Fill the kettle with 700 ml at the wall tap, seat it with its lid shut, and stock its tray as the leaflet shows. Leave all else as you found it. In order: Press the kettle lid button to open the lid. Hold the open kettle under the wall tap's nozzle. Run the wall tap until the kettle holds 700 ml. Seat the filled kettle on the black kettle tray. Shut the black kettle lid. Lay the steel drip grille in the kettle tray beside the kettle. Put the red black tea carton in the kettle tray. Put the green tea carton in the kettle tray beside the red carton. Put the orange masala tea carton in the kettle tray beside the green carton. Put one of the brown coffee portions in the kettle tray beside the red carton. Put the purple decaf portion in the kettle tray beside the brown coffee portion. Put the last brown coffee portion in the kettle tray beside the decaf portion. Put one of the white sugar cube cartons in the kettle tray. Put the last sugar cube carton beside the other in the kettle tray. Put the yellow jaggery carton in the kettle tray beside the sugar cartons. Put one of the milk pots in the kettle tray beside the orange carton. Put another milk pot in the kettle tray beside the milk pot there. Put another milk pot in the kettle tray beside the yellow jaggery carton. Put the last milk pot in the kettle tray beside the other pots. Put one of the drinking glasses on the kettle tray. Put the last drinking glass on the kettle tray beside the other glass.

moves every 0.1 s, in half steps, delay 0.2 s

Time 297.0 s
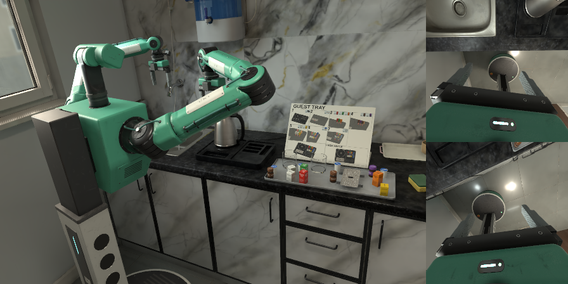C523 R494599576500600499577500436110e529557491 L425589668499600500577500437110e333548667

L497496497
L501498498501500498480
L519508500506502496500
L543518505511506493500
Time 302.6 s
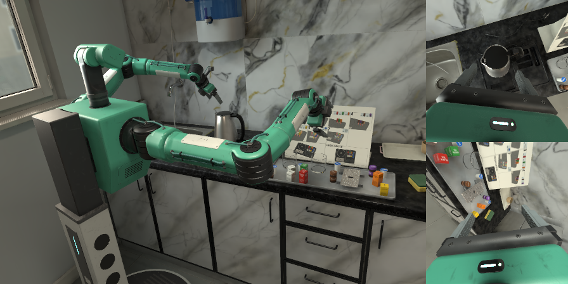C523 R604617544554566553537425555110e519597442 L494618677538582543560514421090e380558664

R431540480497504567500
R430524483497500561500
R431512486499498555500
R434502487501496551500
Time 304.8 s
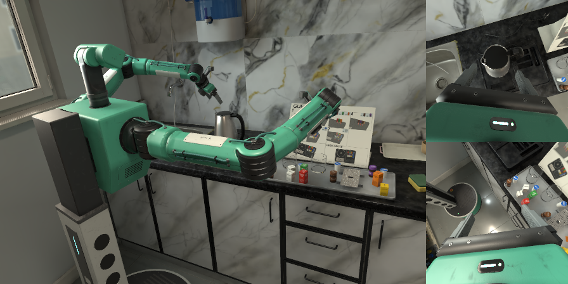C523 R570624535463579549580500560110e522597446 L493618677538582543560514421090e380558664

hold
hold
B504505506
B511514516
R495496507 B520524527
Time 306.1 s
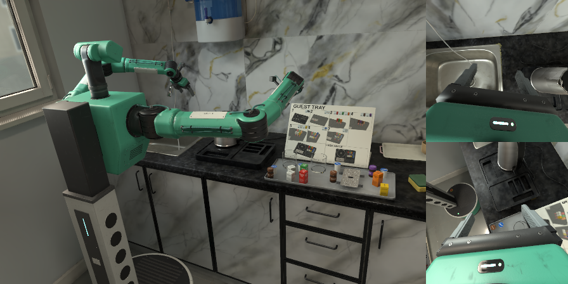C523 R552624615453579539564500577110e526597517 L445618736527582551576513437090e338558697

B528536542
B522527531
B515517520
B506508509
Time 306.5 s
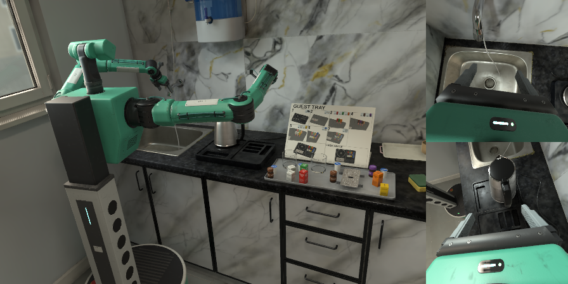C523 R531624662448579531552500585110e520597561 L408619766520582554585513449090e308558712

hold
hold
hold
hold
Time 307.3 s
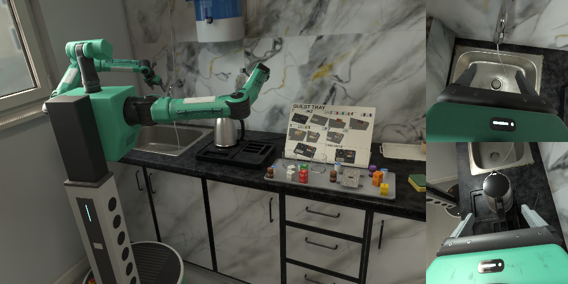C523 R526624673446579530549500587110e518597572 L399618773518582555587513452090e300558715

R493504502500500500460
R489510507500500500460 L496500501
R486516510500500500460 L496500501
R487518508500500500460
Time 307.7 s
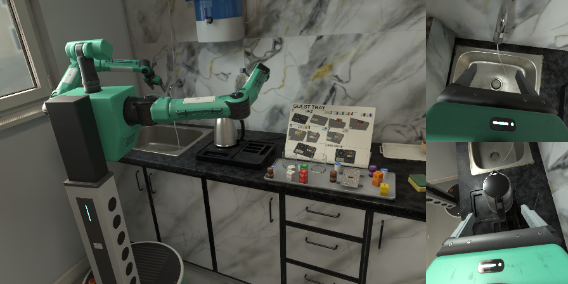C523 R526625673446579530549500587098e518597572 L399618772518582555587514452090e301558715

R485520507500498500460
R485520507500498500463
R484518509
R484520509
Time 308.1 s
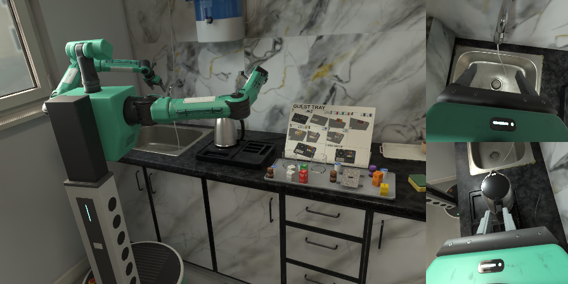C523 R523629675446579529548501588018e518597573 L399618772518582555587514452090e300558715

R484520509
R487520508
R487518508503500499500
R489518507
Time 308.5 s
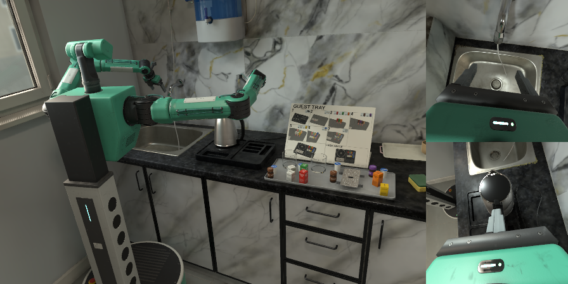C523 R520634677446579529548501588000e518598574 L399618772518582555587514452090e300558715

R491520501
R494518500
R496516499
R498512499
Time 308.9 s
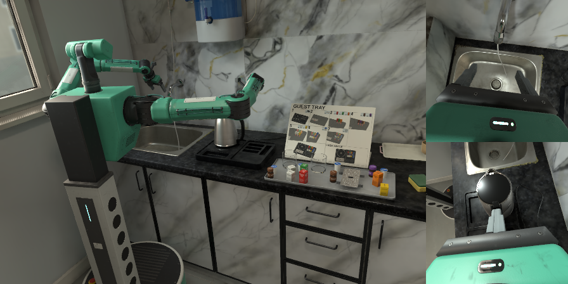C523 R519638679446579530548500588000e518598574 L399618772518582555587514452090e300558715

R498510499
R498504499
R499496497
R501484496498500499540
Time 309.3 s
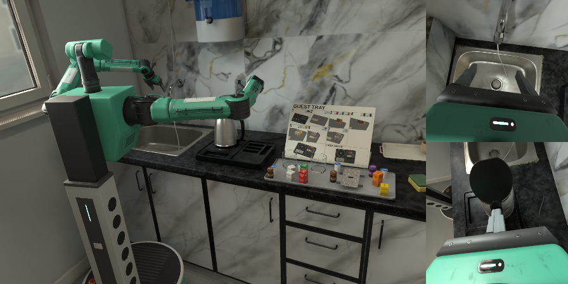C523 R518640679446579530548499588000e518598574 L398618772518582555587513452090e301558715

R504476495498500499540
R504474495500500500538
R501480496
hold
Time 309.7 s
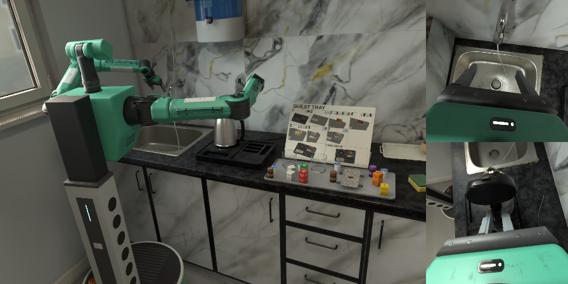C523 R519638679446579529548500588032e518598574 L399618772518582555587514452090e301558715

hold
hold
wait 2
R496512499496500492500
R496532499492500487500
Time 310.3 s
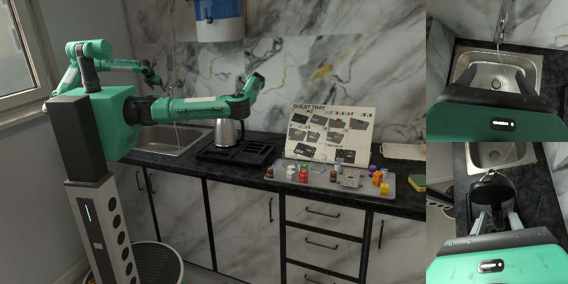C523 R520636678446579530548500588048e518598574 L399618772518582555587514452090e300558715

R496554499488500479500
R498570499485500471500
R496572501485500469500
R495564502486500474500
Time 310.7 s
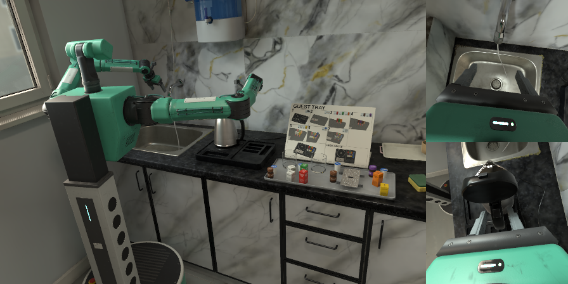C523 R520643678453584526548500588048e519599575 L399618772518582555587514452090e300558715

R493550502491500484500
R489536502496500492500
R487528502
R488522504499500497500
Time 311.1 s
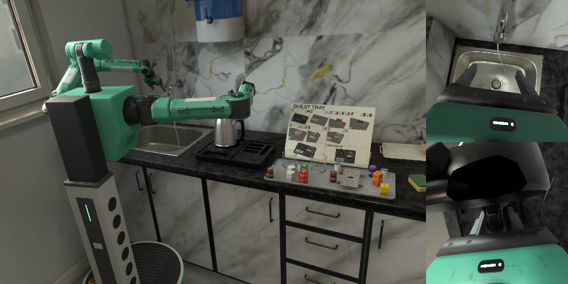C523 R519656679468593517548500588048e519600578 L399618772518582555587514452090e300558715

R490512503
R493504502500500500460
R496498499502500501460
R498498499502500501460
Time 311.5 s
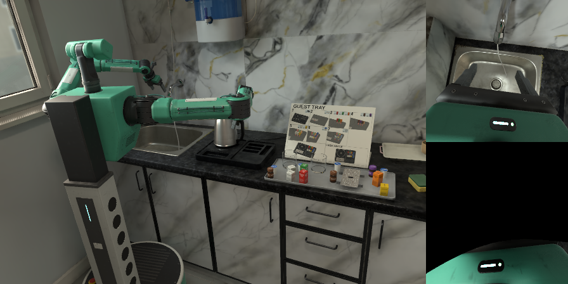C523 R517662680470594516548500588048e519601579 L399618772518582555587514452090e301558715

R496498499500500500471
hold
hold
R498496499
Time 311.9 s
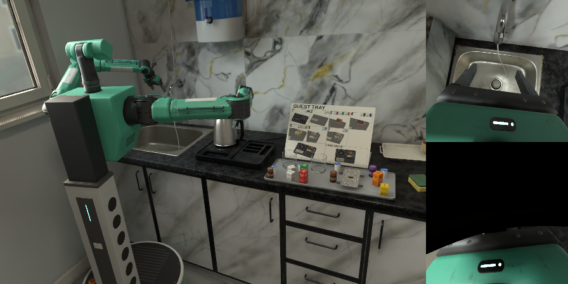C523 R517662680470594516548500588029e519601579 L399618772518582555587514452090e300558715

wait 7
R497496501
hold
hold
hold
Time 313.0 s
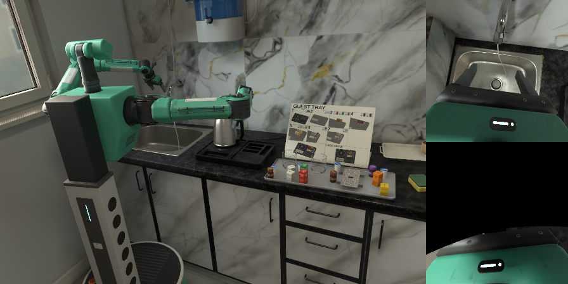C523 R517662680470594516547500588029e519601579 L399618772518582555587514452090e300558715

R497482497
R497468497
R496450499
R496440499e501488503
R498442499e502490505
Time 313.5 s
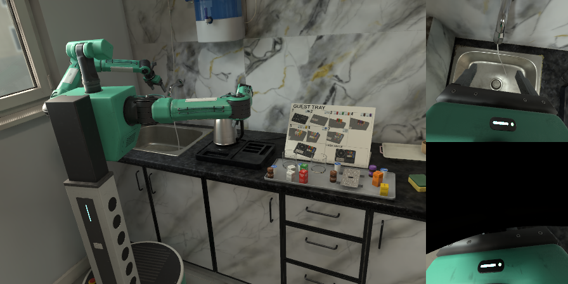C523 R517659680471594515548500588029e519601579 L399618772518582555587514452090e300558715

R498456499e501494503
R496476499e501500504
R496486499e501498504
Re501500504
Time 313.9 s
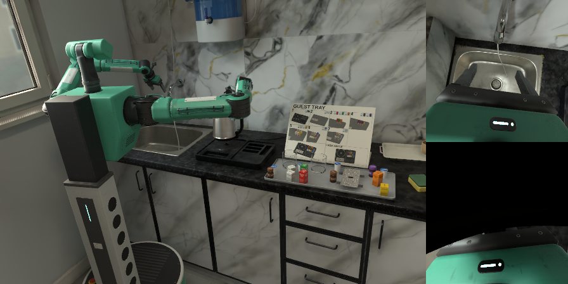C523 R517649680471594516548500588029e519599579 L399618772518582555587514452090e300558715

hold
hold
R498492499503500503500
R496494501 L496498499500500500466
R485494507501502503500 L499500504
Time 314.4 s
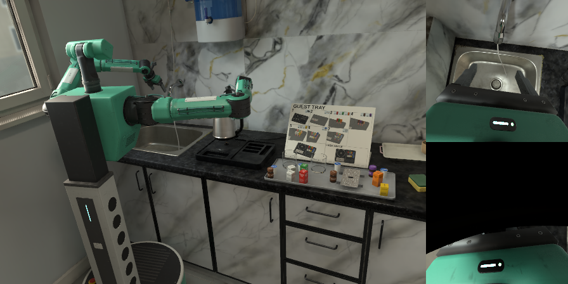C523 R517649680471594516548500588029e519599579 L399618772518582555587514452090e300558715

R471496517 L503504510
R451498531501504503500 L505506517
R432500542503506503500 L504508518
R415500553503508503500 L504508518
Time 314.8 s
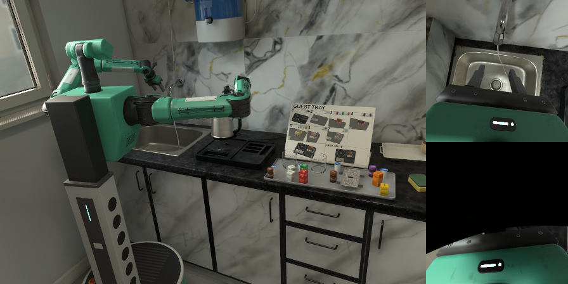C523 R515649682470594516548500587029e519599580 L399619773518582555587514452056e301559715

R410500557501508503500e502500560 L504508518
R404502561501508503500e499500568 L505506521
R403502563501508503500e497500573 L507508522
R404502559502508505500 L508508520
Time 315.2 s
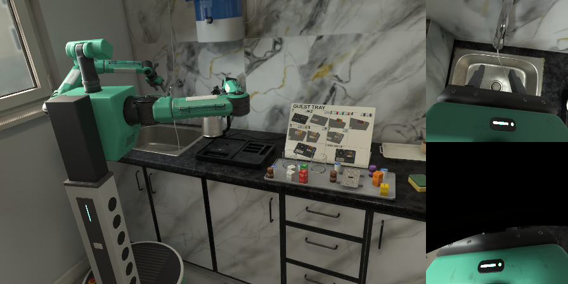C523 R497651694471594519554500584029e519600589 L401621778518582555586514452056e304561716

R406500560502508505500 L506508519
R406500560503508503500 L506506519
R404502561501510503500 L506506519
R404502561501510503500e476504591 L505506521502498501500
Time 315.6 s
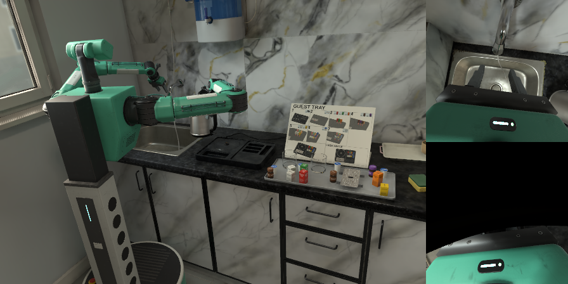C523 R478653707472594521559500580029e518600603 L403623783517582554586514452056e307564717

R406502562501508503500e471502594 L505508521
R406504560503508503500e468500589 L506508519
R408510561503508503500 L506508519e525520501
R412516562501506503500 L508506520e527518501
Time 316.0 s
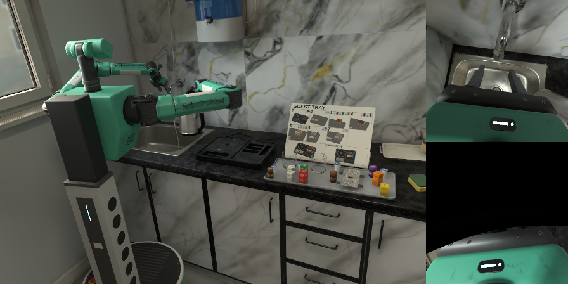C523 R461654719473594522564500577029e514601621 L405625788517582555587514453056e311567717

R418522562501506503500 L506506519e527520503
R429532557501504504500 L506510519e525520501
R438536554501502504500 L506506519
R448544551499502504500 L505504515
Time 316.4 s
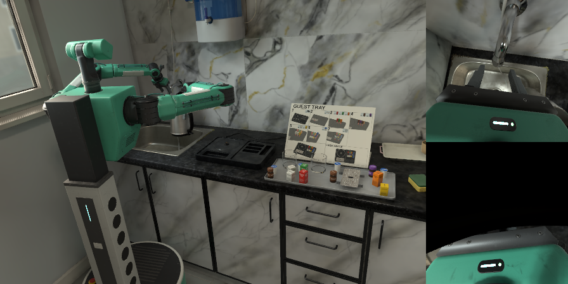C523 R443659732474594524569501573029e505602639 L407627792516582555587514453056e315570718

R452550551499502504500 L504504512
R455554550499500504500
R458556551499500504500
R461554550499500504500
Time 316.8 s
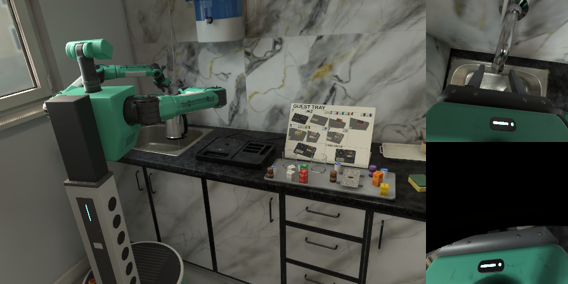C523 R432669744473594522570503571029e496607652 L408629796517582555587514452056e319572718

R463548550499500504500
R466538547499500504500
R471526545499500504500
R476516542499500504500
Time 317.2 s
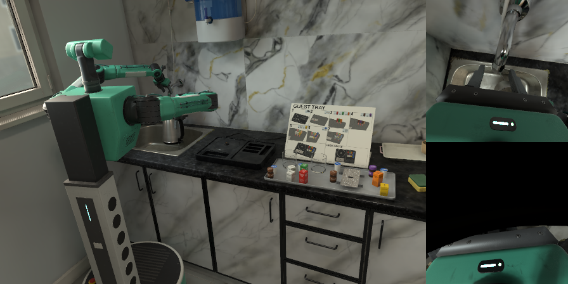C523 R422683756471594519570507571029e484615663 L408629796517582555587514453056e319572718

R478508543499500504500
R479506546499500504500
R479502546499500504500
R480500538499500504500
